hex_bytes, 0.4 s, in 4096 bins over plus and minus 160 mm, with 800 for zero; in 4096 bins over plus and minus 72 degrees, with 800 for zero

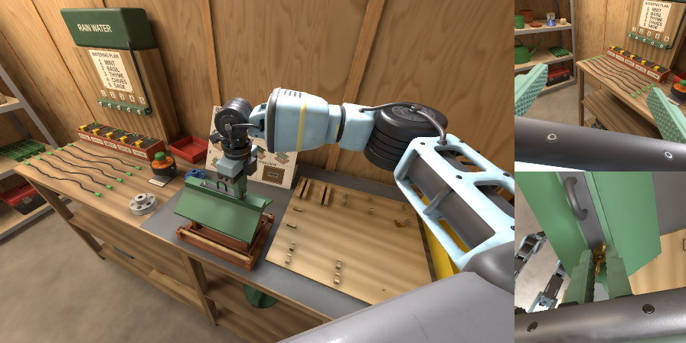R -46 378 399, 0 100 0, 49 0 87, 14. L -610 156 16, -45 9 89, 88 17 44, 110. Base. Head -16 38. Camera 592, 0 62 79, 100 0 0

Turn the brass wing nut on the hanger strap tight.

7FD7FC80180A807CF8FED800800800800800800000800800800800800
